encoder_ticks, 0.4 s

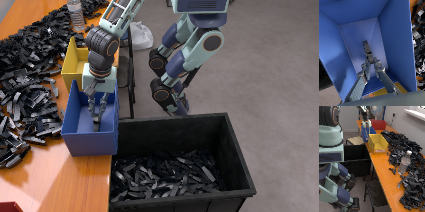R joints -73 70 -24 61 17 46 144, 400 559 752, 21 0 -98, 98 0 21, 13. Torso joints 342. Camera 242 1172 1431, -6 -68 -73, -100 7 2
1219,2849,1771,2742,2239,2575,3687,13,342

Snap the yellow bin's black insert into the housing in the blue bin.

1221,2859,1778,2741,2244,2567,3687,0,342
